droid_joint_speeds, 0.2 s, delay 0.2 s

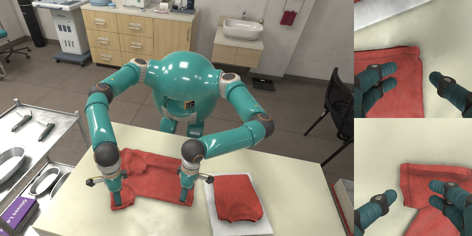R joints 127 39 -92 49 -73 87 4, 671 -109 823, -2 0 -100, -84 -55 2, 43, tips 0 -30 146, 12 29 147, -12 29 147. L joints 118 53 -72 80 -86 94 47, 603 133 835, 0 -1 -100, 99 -10 0, 43, tips 0 31 145, 12 -29 147, -12 -29 147. Torso joints 319. Base. Camera 1024 155 1545, -75 -14 -64, -22 97 5

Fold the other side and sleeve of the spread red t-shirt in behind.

[-0.04, 0.00, -0.01, 0.03, -0.02, -0.05, 0.02, 0.68, 0.000, 0.006, 0.000, 0.000, -0.006, 0.000, 0.000, -0.006, 0.000, 0.00, 0.00, 0.00, 0.00, 0.00, 0.00, 0.00, 0.66, 0.000, 0.000, 0.000, 0.000, 0.000, 0.000, 0.000, 0.000, 0.000, 0.000, 0.000, 0.000, 0.00]
